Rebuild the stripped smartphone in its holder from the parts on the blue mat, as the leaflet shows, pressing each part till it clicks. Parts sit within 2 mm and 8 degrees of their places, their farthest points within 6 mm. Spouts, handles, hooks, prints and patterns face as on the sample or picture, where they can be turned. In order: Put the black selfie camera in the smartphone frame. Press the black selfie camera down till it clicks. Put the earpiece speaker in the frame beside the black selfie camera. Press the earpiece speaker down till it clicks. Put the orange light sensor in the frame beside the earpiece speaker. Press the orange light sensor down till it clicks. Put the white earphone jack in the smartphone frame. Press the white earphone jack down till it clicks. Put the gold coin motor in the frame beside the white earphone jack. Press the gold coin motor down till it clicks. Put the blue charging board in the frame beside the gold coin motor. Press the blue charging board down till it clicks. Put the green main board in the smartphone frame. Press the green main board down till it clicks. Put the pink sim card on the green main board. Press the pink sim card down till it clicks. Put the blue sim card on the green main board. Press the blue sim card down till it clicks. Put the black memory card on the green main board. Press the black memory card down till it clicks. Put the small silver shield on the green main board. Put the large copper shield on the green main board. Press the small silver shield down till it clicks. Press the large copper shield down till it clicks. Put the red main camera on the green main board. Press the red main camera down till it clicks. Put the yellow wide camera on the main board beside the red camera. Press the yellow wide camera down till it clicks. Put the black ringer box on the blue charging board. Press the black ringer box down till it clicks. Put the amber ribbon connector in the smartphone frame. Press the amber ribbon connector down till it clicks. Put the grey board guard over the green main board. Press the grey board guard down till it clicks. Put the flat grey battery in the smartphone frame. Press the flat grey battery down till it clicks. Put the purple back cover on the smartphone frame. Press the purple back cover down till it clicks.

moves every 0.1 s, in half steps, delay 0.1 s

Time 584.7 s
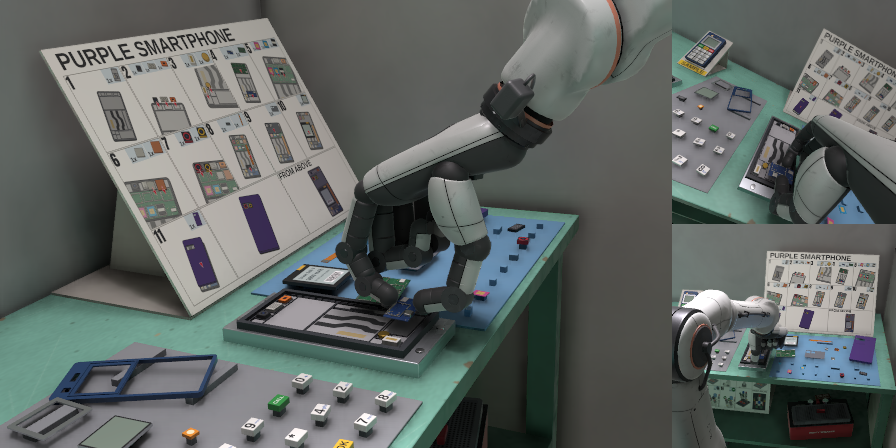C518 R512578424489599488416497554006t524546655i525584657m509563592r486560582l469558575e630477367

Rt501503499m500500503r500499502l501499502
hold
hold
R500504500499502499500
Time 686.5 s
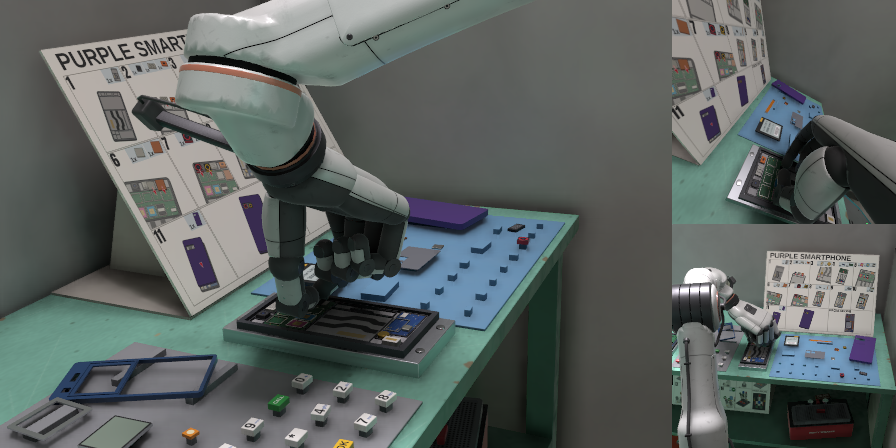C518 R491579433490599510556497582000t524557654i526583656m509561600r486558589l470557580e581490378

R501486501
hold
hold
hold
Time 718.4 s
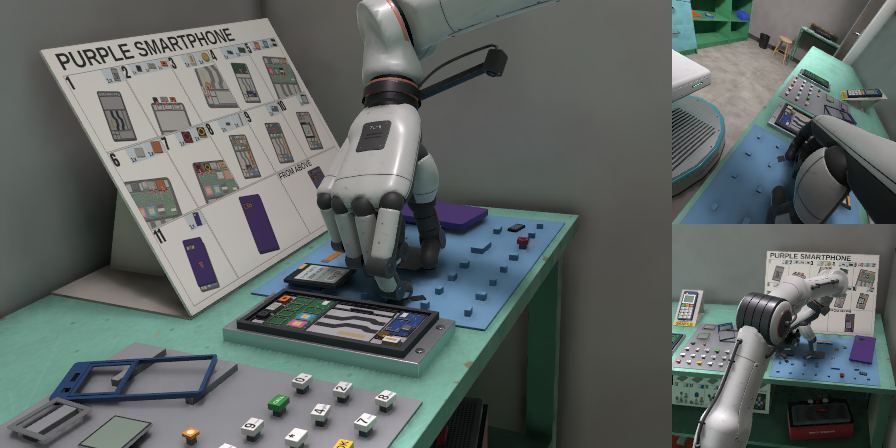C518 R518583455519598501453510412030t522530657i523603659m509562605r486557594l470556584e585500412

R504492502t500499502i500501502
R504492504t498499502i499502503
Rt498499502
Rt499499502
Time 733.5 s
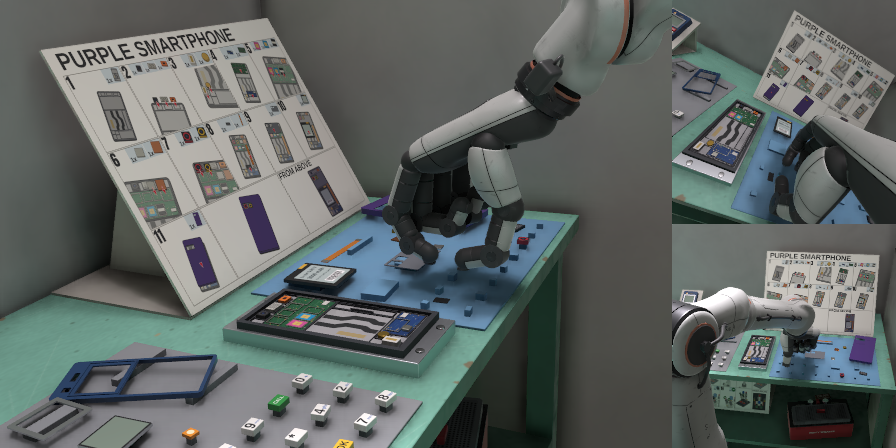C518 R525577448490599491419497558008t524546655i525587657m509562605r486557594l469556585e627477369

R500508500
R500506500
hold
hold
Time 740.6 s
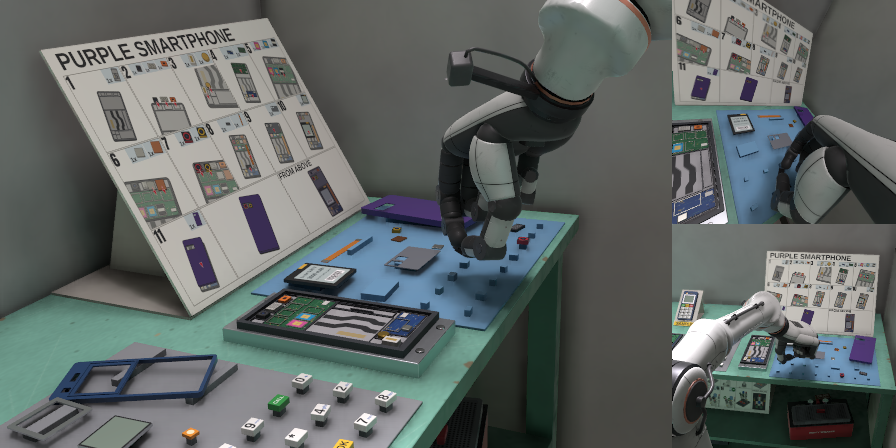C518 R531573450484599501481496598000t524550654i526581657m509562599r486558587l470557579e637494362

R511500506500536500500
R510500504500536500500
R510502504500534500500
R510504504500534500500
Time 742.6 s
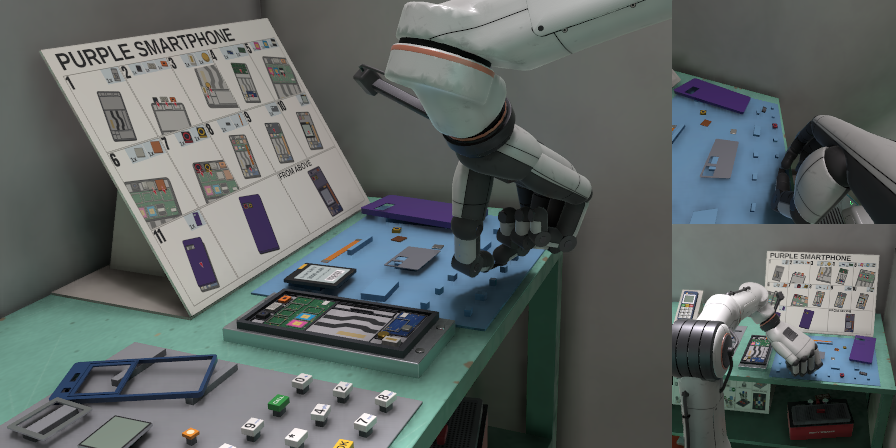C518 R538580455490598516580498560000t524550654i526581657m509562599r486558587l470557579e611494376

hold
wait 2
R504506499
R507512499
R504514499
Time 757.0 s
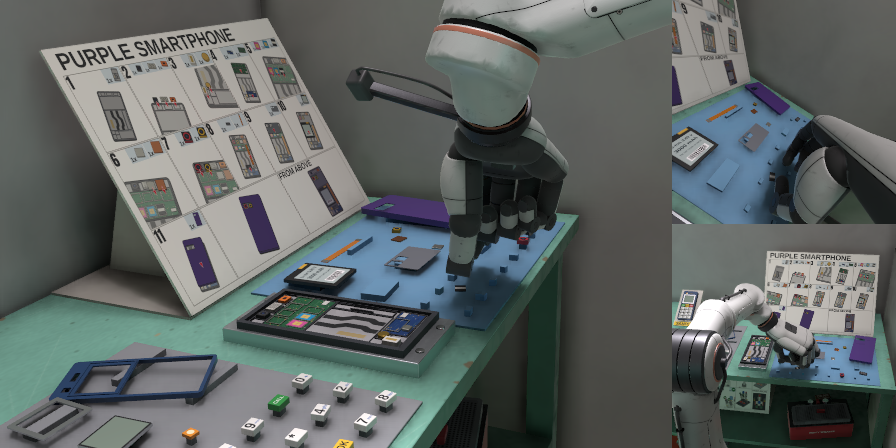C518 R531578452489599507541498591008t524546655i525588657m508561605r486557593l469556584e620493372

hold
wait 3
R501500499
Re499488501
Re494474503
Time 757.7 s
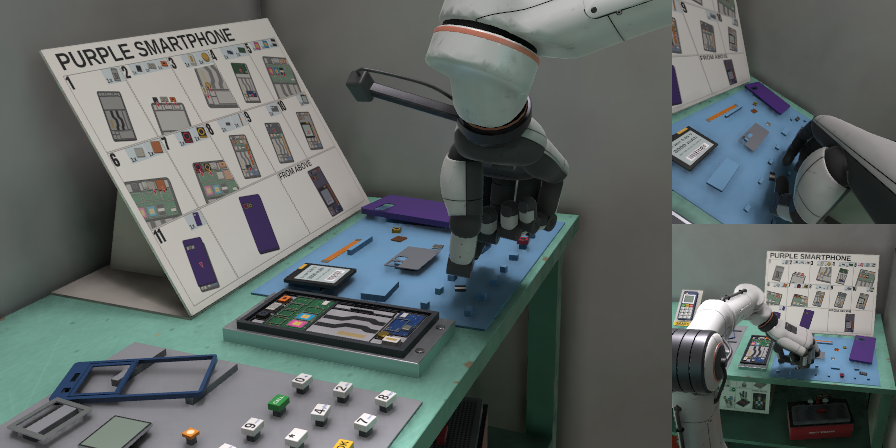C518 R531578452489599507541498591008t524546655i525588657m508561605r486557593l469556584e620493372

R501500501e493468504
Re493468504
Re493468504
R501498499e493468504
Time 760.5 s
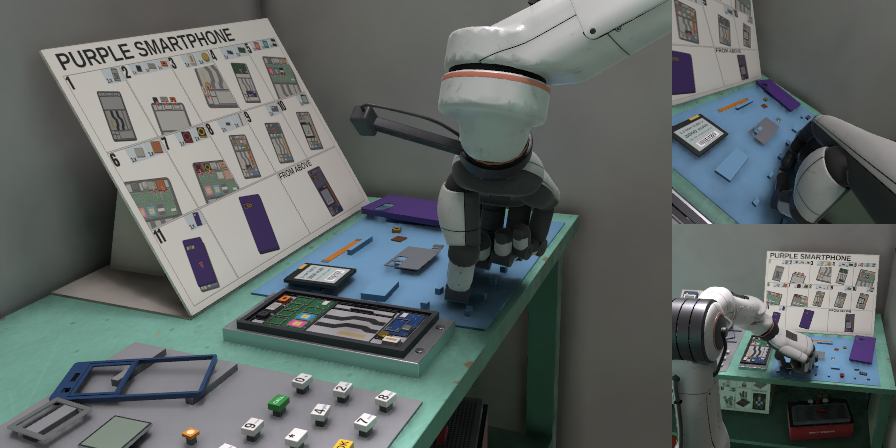C518 R529585453488599507533497594000t525551654i526582657m508561605r486557593l469556584e616482374

Rt500500499i500499499m500501497r499500498l501500498
Rt500501500i500498499m500500496r499500496l501500497
Rm500500496l501500496
Rm500500496r500501497l500501497
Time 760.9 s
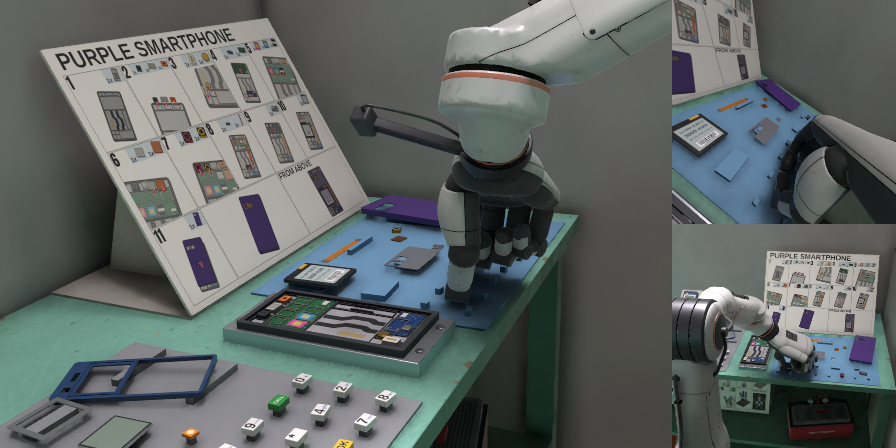C518 R529586453488599507533497594000t525551654i526580656m509562603r486557591l470556583e616482374

hold
hold
R501498501t500501500r500500499
R501494501
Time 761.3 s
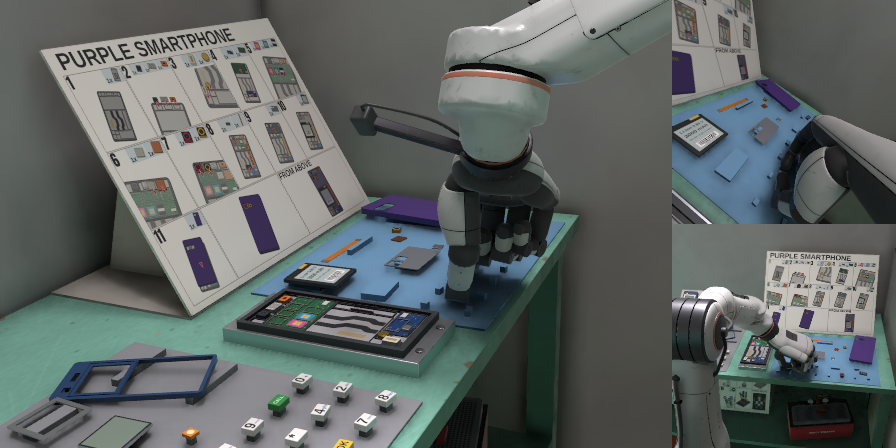C518 R529585453488599507533497594000t525551654i526580657m509562599r486558589l469557580e616482374

R501488501i500499499m500500501
R500480500r500500501l501499501
R496464498500492500500
R487452495500484500500i500499500m500500501
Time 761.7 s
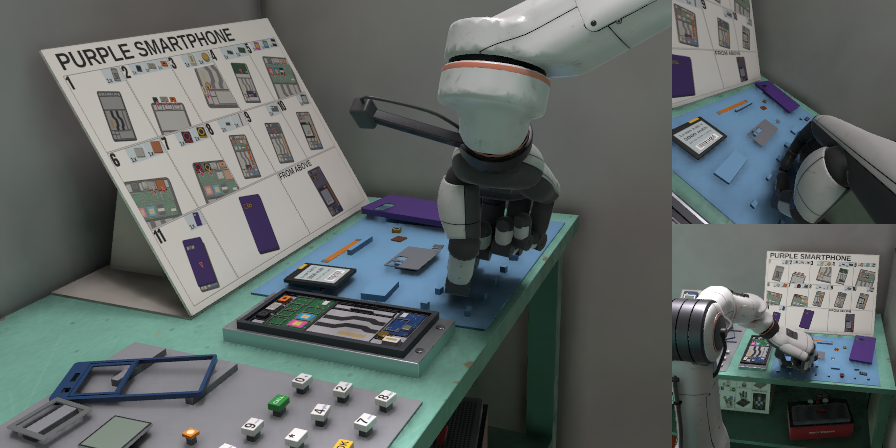C518 R529582453488599507533497594000t525551655i526580656m509562600r486558589l470556580e618481373

R479456492500476500500r500500501
R472468488500468500500m500500502l500500501
R466478485499464501500
R465484484499464501500
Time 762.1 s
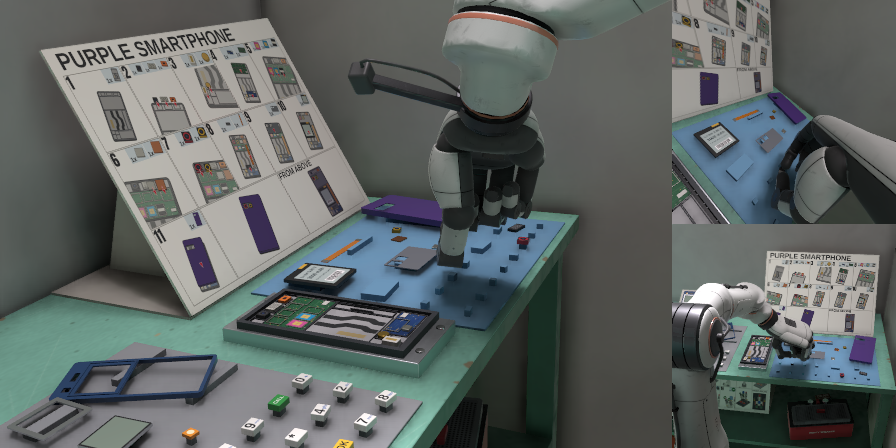C518 R524574451487599505513497599000t525551655i526580657m509561601r486558590l470556581e622481371

R465490484501464501500
R465494484500464503500
R465496484499464501500
R464498482499464501500
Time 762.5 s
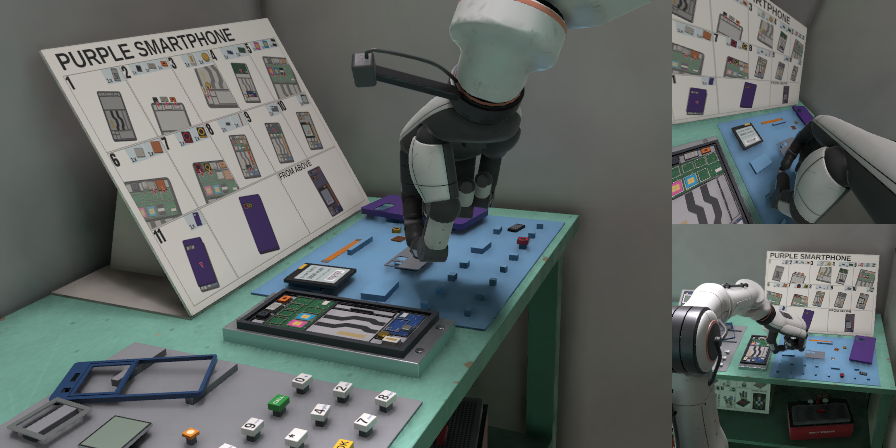C518 R516572447487599501485497599000t525551655i526580657m509561601r486558590l469556581e623481371

R464500482500464503500
R464500482500464503500
R464498482500464503500
R464498482499464501500
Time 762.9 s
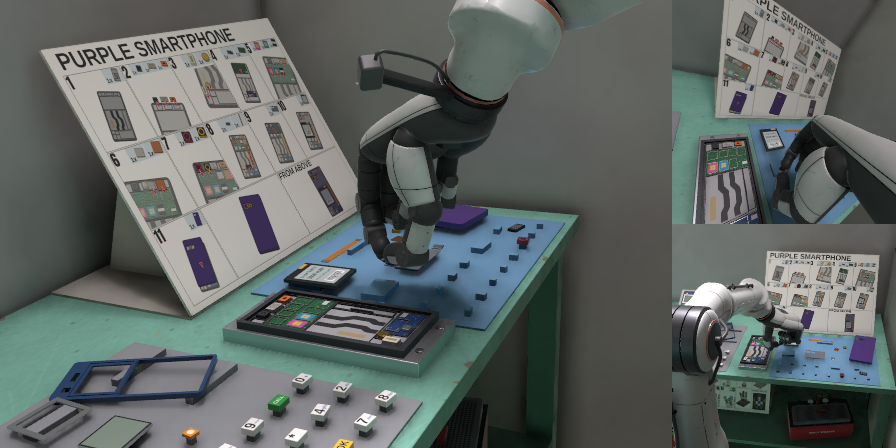C518 R509572443487599498462497592000t525551655i526580657m509561601r486558590l469556581e622481371

R464500482499464501500
R462502481500464503500
R462504481500464503500
R464506482499464501500
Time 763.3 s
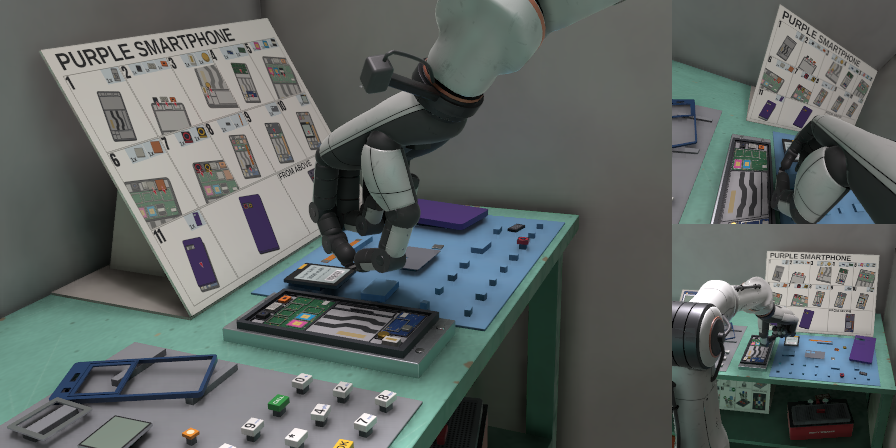C518 R500572439489599495438497579000t525551655i526580657m509561601r486558590l469556581e619481373

R462512484497466503500r500500501
R465516484497472503500
R476518490500482503500
R490516493500492503500
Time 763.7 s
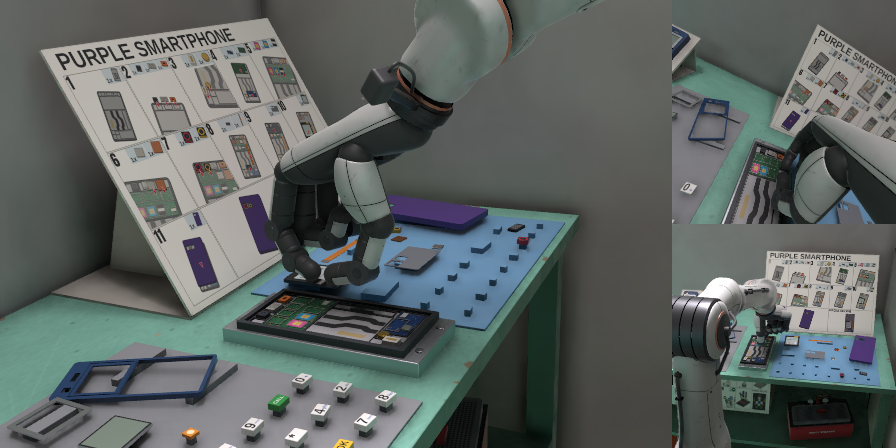C518 R491575435491599492419498559000t525551655i526580657m509561601r486558591l469556582e612482377

R499510496
hold
hold
hold
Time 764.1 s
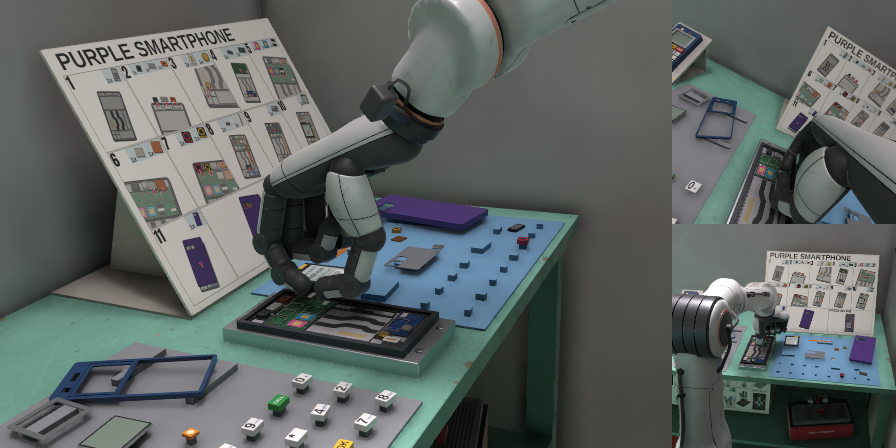C518 R490577434490599491418497558000t525551655i526580657m509561601r486558591l469556582e612482377

hold
R503492500
R504486502
R512478513
R526476527497498500500
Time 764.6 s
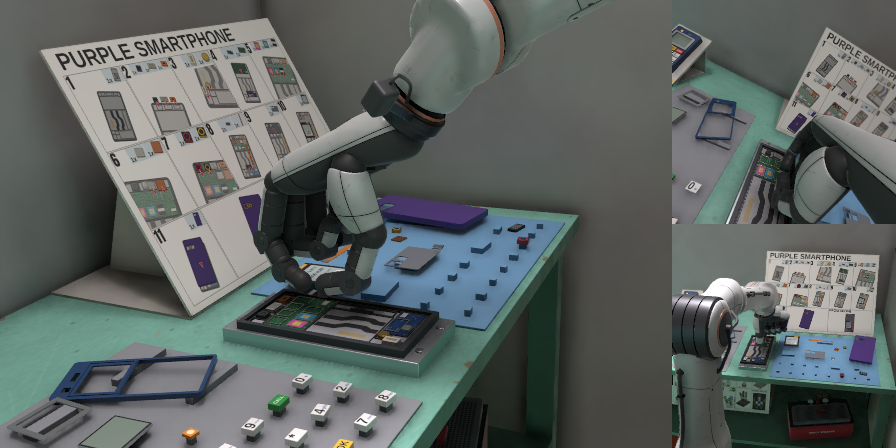C518 R491576435490599491418497558000t525551655i526580657m509561601r486558591l469556582e613482377

R543480548496494501500
R554490565496492501500
R561498575496490501500
R561502575496490501500
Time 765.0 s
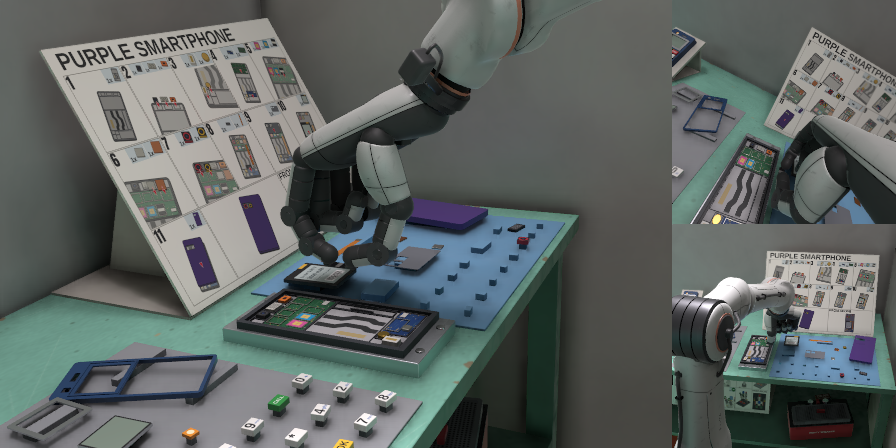C518 R499573444490599489416497555000t525551655i526580657m509561601r486558591l469556582e615482377

R555512566499490501500
R548520556499492501500
R536530540497494500500
R521532525
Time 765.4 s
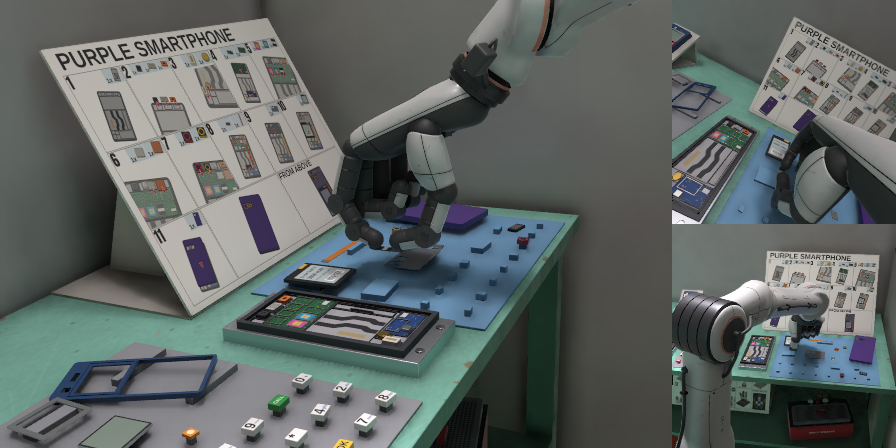C518 R511575459489598486413497549000t525551655i526580657m509561601r486558591l469556582e614483382

R511526512500498500500
R506518503
hold
hold
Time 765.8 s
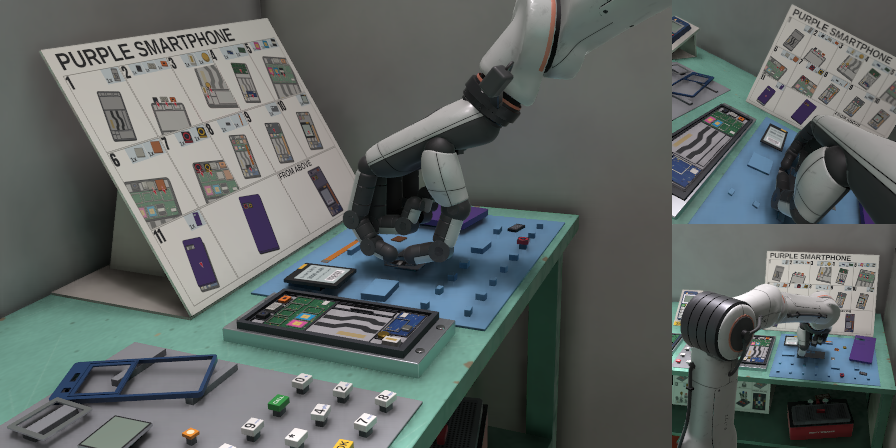C518 R514581462489598484412498547000t525551655i526580657m509561601r486558591l469556582e613483386

hold
hold
hold
R500502500t500503498i500496498
R499508499r500500499
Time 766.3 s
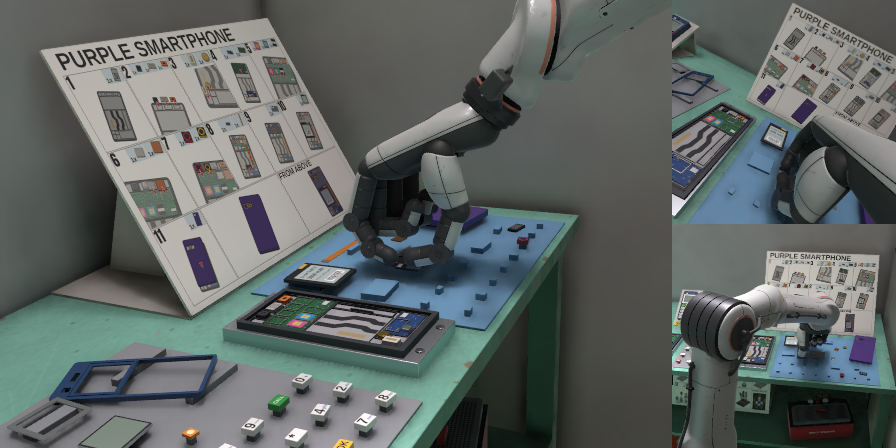C518 R514581462489598485412498547000t525551655i526580657m509561601r486558591l469556582e613483386

R499512499t500504498i501496498m500500499
R501514499l501500499
R501512499
R500510500
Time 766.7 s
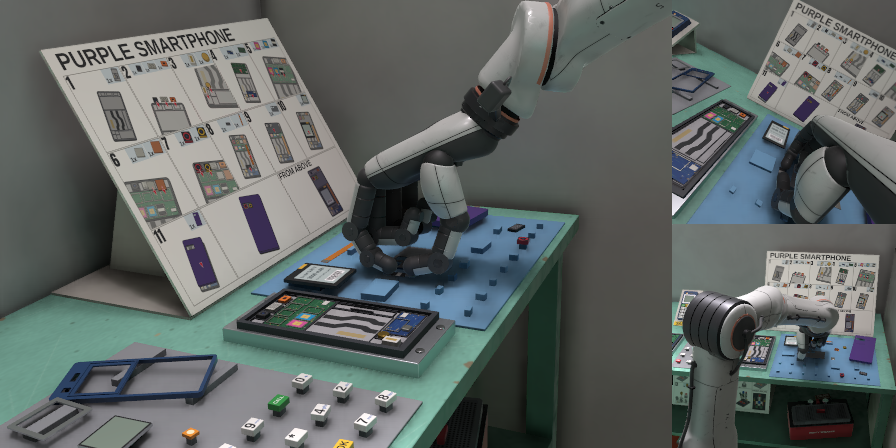C518 R513585462489598484412498547000t524552654i526580657m509561600r486557590l470556581e612484387

hold
Rt500503499i500497499
Rt500501500i500499500
Rt500499500i500501500
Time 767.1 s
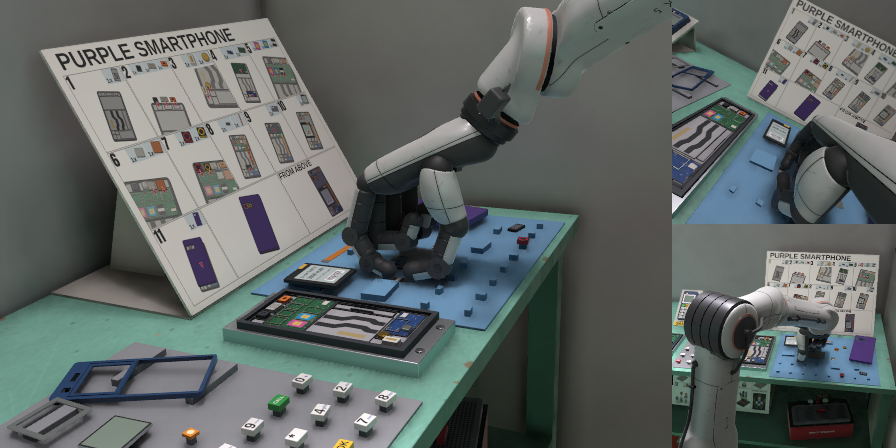C518 R513585462489598485412498547000t524552654i526580657m509561600r486557590l470556581e612484387

Rt500498500i500502500
Rt500497500i500503500
Rt500497500i500503500
Rt500496500i499506500m500500501r500500501l500500501
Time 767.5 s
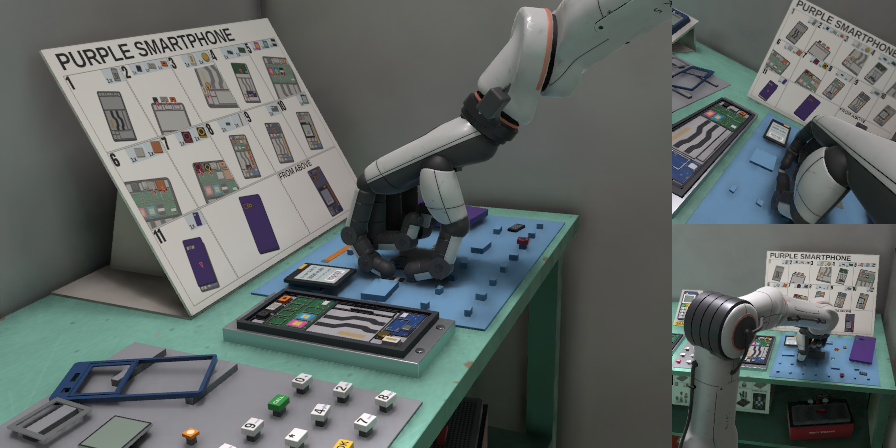C518 R513585462489598485412498547002t524549654i526583657m509561600r486557590l470556581e612484387

Ri499506499m500500503r500500502l500500502
Rr500500503l500500503
Ri499503499m500500503
Rm500500502r500500502
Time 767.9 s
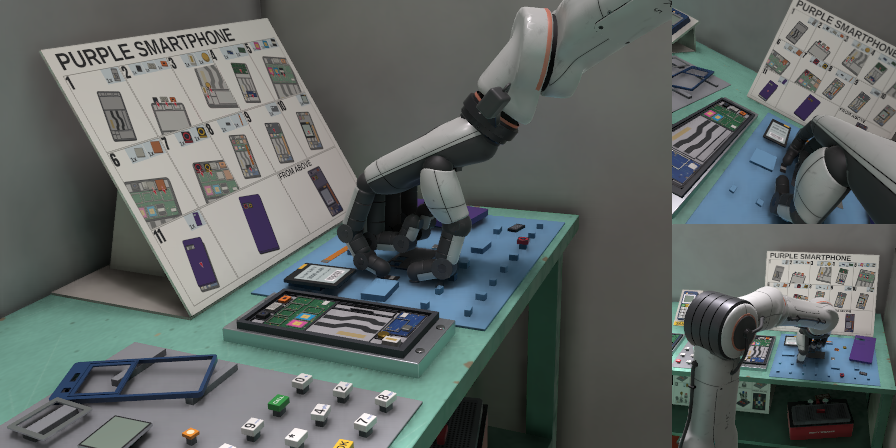C518 R513585462489598485412498547008t524546654i525589656m509561603r486557592l470556583e612484387

hold
Ri499499500l500500501
Rm500501501
Ri500498501
R503498500t501496500i499503500
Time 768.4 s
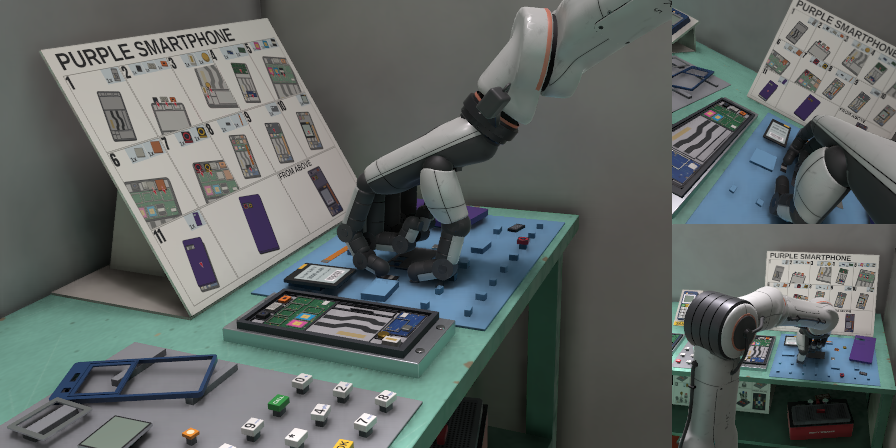C518 R513585462489598485412498547008t524546654i525589656m509562605r486557594l469556585e612484387

R506498497499500496500t500490500i498510500
R507496496497500491500t499486502i497516499
R507494496496500490500i498514499
R507494496496500490500t499495500i498510499
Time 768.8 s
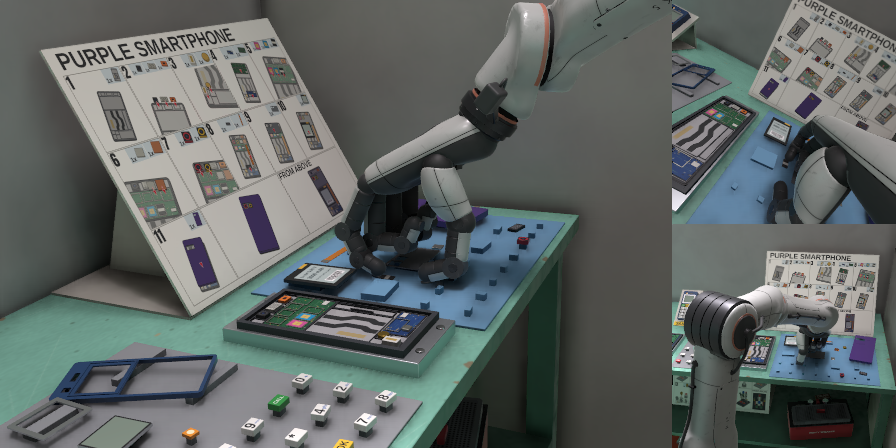C518 R515585461494598483412503547029t523533656i523604656m509562606r486557594l469556585e611484387

R509496495496500490500t500499499
R509494495496500490500i499501500
R510496496i499498500
R510498496i500496501
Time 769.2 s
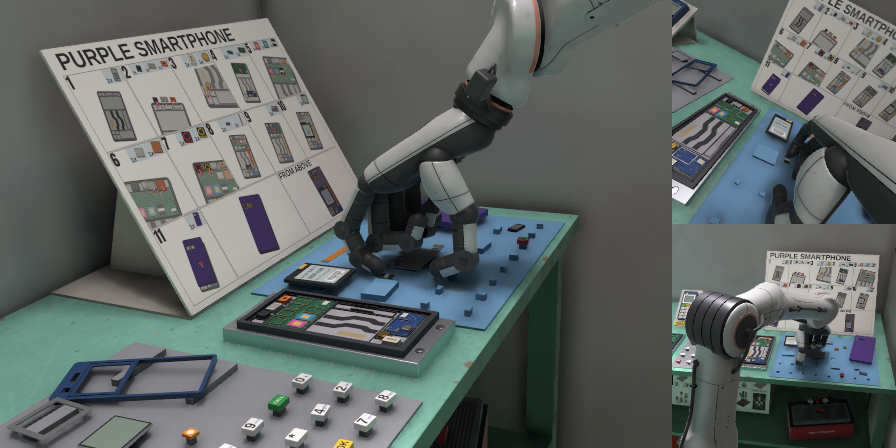C518 R517584460500598480412510547032t523532655i522608656m509562606r486557594l469556585e611484387

R511498495i500496501
R510498493i500496500
Ri500496500
hold
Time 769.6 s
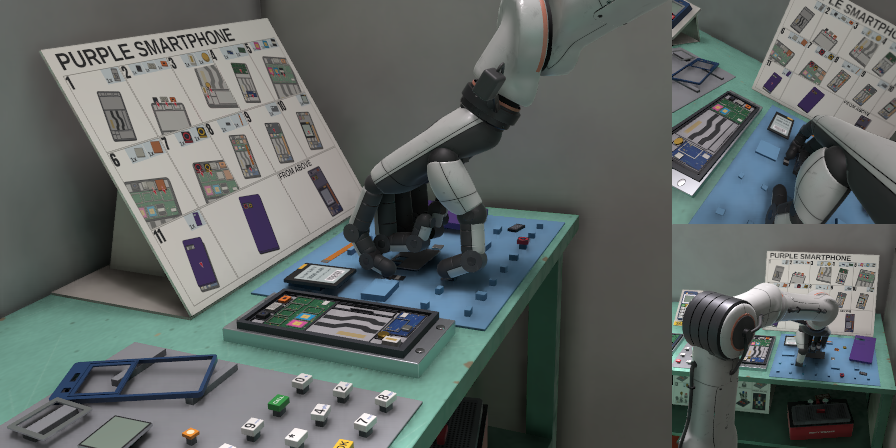C518 R518584459500598480412509547030t523532655i523603656m509562606r486557594l469556585e612484386

hold
R503498500
R506494497
R507492496t499498503i499501503
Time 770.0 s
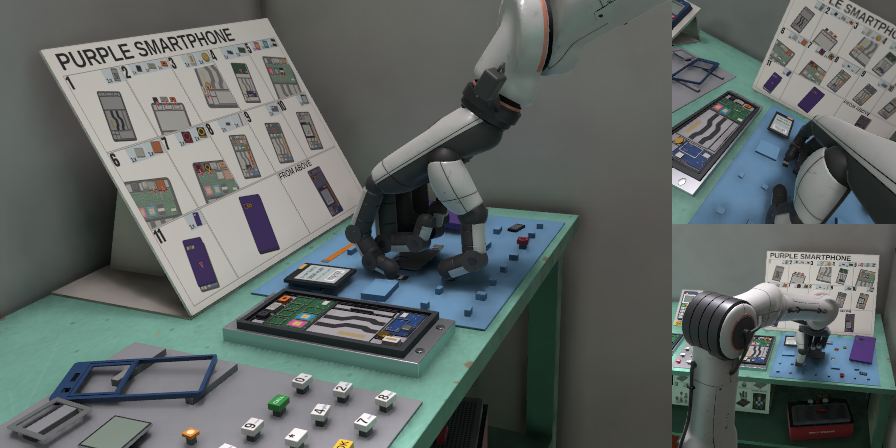C518 R519584459500598480412510547028t523532655i523601657m509562606r486557594l469556585e612484386

hold
R501496499i499502503
R503494497
R507490496t498500502i498503504
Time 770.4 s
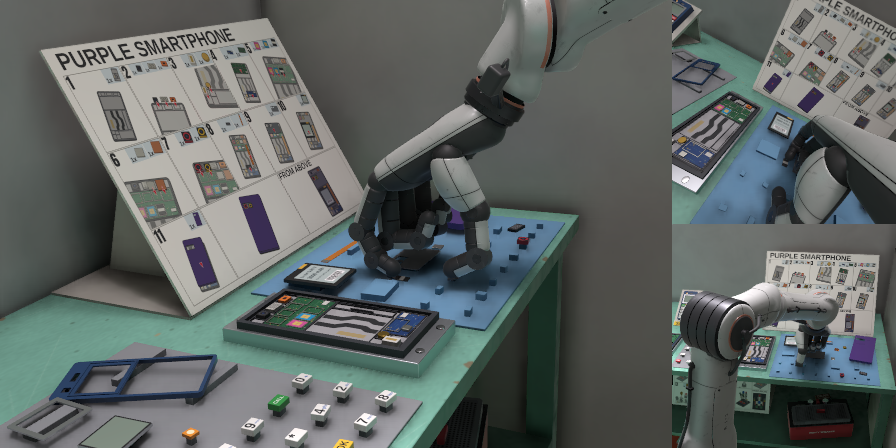C518 R519583459500598480412510547031t522530658i522603660m509562606r486557594l469556585e613483385

Ri498503504
Ri498502504
R503496497t500499502
R506492497t500498503i499501502
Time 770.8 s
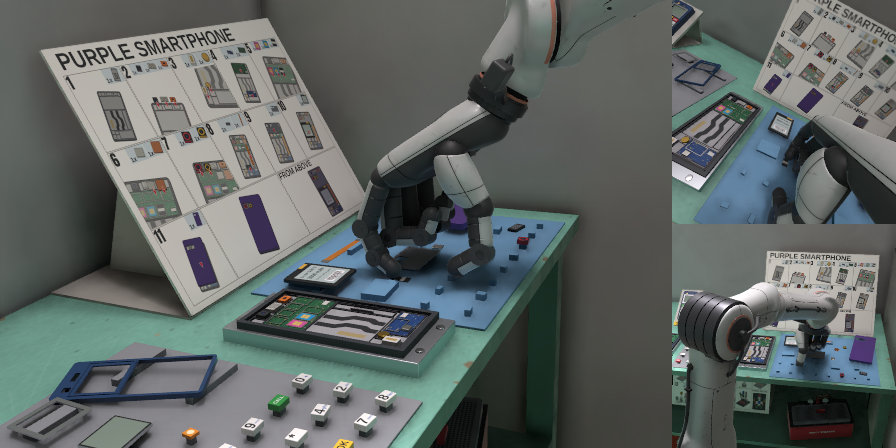C518 R520582459500598480412510547033t520530660i521606665m509562606r486557594l469556585e613483385

R506494497t501498503i500500501
R503496497t501498503
R503494497
R506492497t500497504i500501503
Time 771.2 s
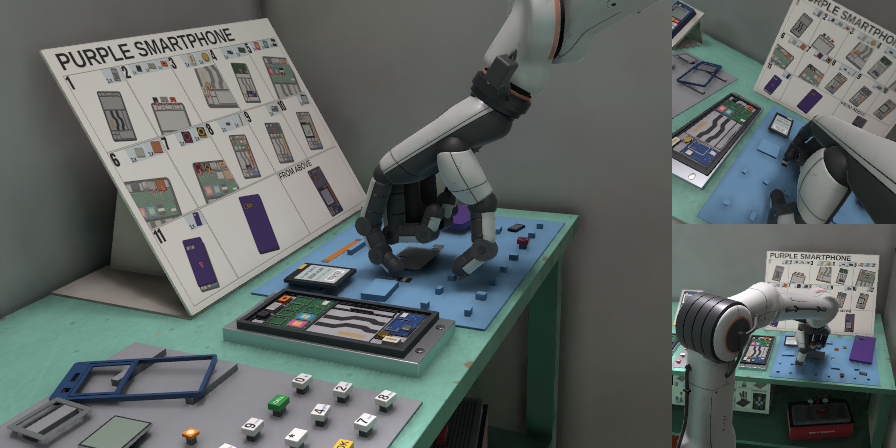C518 R521581458500598480412510547036t522527664i521606666m509562606r486557594l469556585e614483384

R506494497t500498504
Ri500501502
hold
hold
R501492499
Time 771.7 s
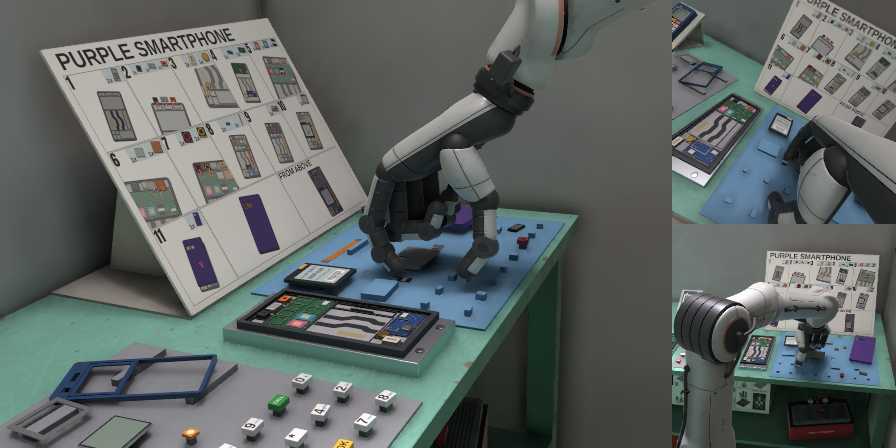C518 R521580458500598480412510547039t522525668i521608669m509562606r486557594l469556585e615483383

R500486500t500502496i501498495
R500484500t501509487i502492488
R499486501t502512488i502489489
R497488503t502510491i502489493
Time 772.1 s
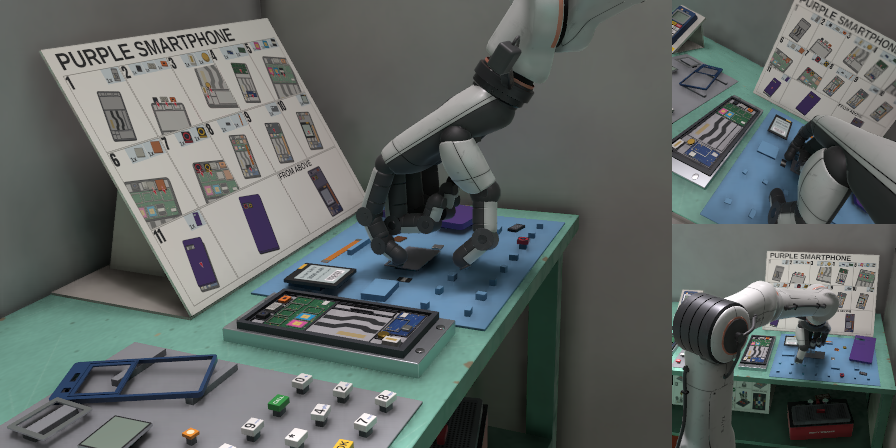C518 R521578458500598480412510547029t522531660i523602660m509562606r486557594l469556585e615483383

R496490504503502500500t501507497i501491498
R494494506504504502500t501504499
R494494506504504504500i501495500
R496496507504504504500t501504500i501496500
